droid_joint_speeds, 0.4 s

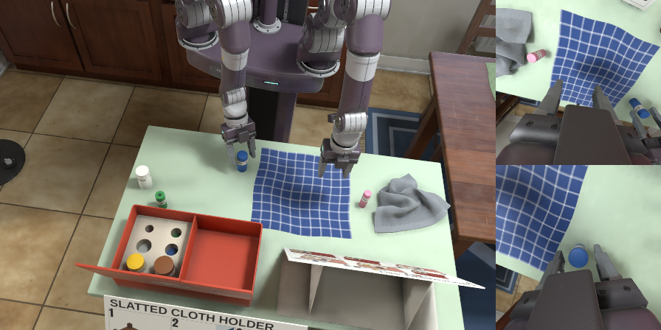R joints -42 32 38 115 1 -25 0, 309 31 65, 26 22 -94, 65 -76 0, 58. L joints 23 30 11 125 1 15 -8, 346 309 150, -1 -1 -100, 27 -96 1, 59. Torso joints 768. Base. Camera 1094 244 1155, -57 -14 -81, -28 96 3

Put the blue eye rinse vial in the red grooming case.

[0.01, 0.01, 0.00, -0.01, 0.00, 0.00, 0.00, 0.70, 0.00, 0.00, 0.00, 0.00, 0.00, 0.00, 0.00, 0.37, 0.000, 0.000, 0.000, 0.000]
